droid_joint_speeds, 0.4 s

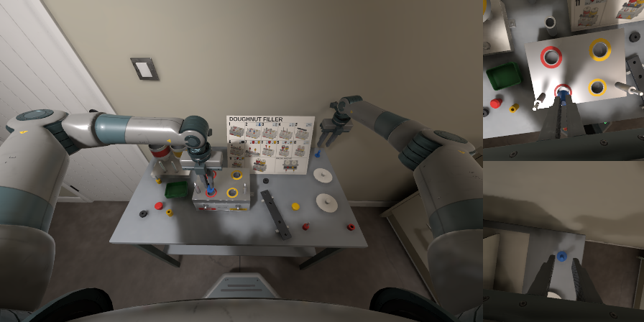R joints 75 39 -82 51 -100 73 -167, 787 -453 94, 15 0 -99, -2 -100 0, 36. L joints 84 35 -94 124 -99 86 -93, 482 126 165, 0 0 -100, -2 -100 0, 10. Torso joints 780. Base. Head 0 49. Camera 136 -1 702, 66 0 -75, 0 -100 0

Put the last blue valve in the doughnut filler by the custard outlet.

[0.00, 0.00, 0.00, 0.00, 0.00, -0.01, 0.00, 0.72, 0.00, 0.00, 0.00, 0.00, 0.00, 0.00, 0.00, 1.00, 0.000, 0.000, 0.000, 0.000, 0.00, 0.00]
